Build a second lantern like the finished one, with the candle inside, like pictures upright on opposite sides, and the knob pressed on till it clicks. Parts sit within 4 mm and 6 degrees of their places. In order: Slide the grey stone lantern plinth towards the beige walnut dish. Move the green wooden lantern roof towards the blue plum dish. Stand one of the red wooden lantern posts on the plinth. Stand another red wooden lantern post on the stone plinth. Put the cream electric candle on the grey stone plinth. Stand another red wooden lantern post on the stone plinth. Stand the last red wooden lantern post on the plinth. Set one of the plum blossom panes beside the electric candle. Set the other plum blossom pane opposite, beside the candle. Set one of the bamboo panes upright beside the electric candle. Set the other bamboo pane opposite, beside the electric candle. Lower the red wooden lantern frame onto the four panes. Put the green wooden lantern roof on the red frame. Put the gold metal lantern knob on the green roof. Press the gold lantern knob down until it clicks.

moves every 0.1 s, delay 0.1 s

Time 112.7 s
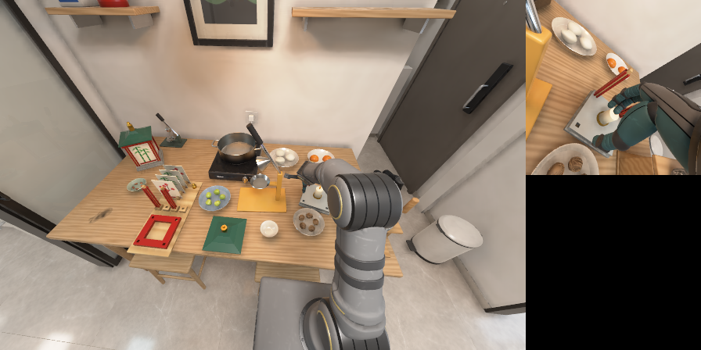C546 R544645379501600499547500588047t513509605i520569605m505569606e537552292 E506546

R442482472500490500500
R440485475499489500500
R437488477499489501500
R436493479499489501500
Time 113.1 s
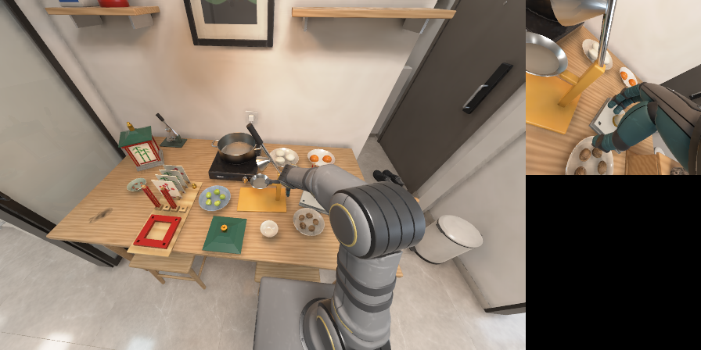C546 R524638369501600500535499594047t513509605i520569605m505569606e534547282 E506546

R436496481500489501500
R435498483500489501500
R435499485500490501500
R440499486500491501500
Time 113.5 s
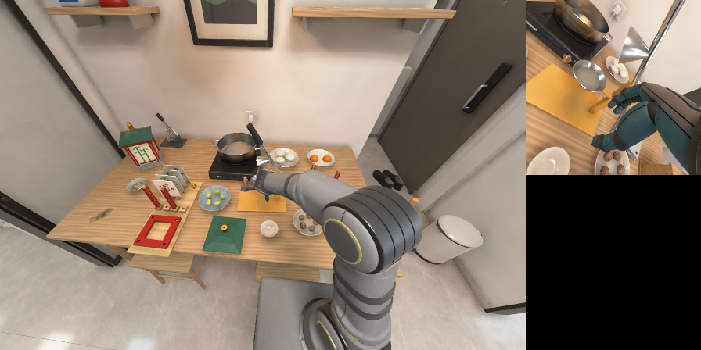C546 R501636362501600500522500598047t513509605i520569605m505569606e530547279 E506546

R447500488500491501500
R461500491500493501500
R474500494500495500500
R488499497
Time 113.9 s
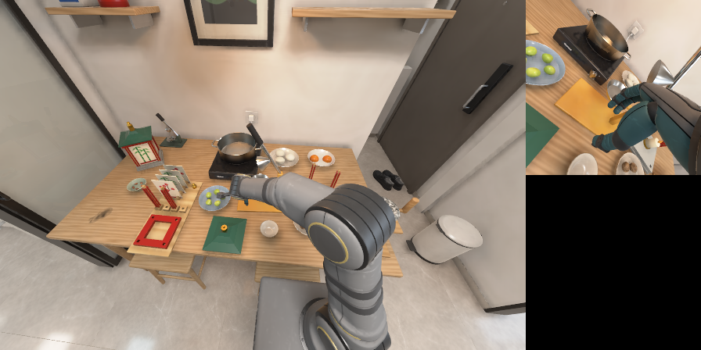C546 R481636357500600500512500599047t513509605i520569605m505569606e525548281 E506546

hold
hold
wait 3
R502500501
R502500502
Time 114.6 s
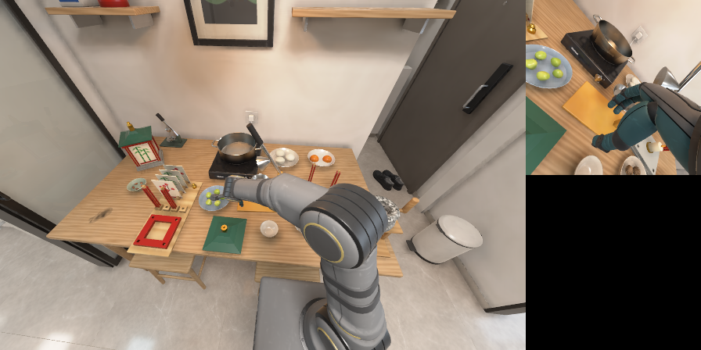C546 R478636357500600500510500600047t513509605i520569605m505569606e524549281 E506546

hold
hold
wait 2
B499505500
B498515500
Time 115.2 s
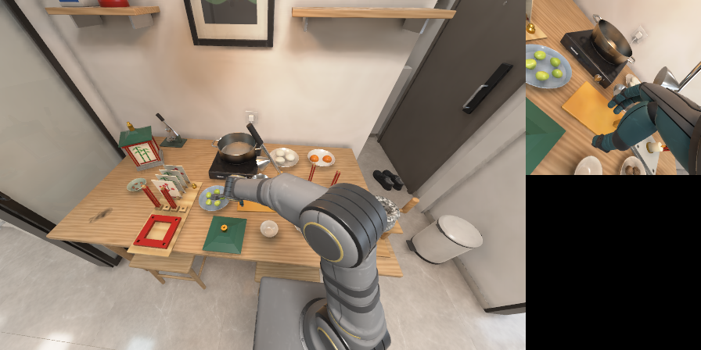C546 R478636357500600500510500600047t513509605i520569605m505569606e524549281 E506546

B496527500
R498500500 B494538499
B492548499
B491556499
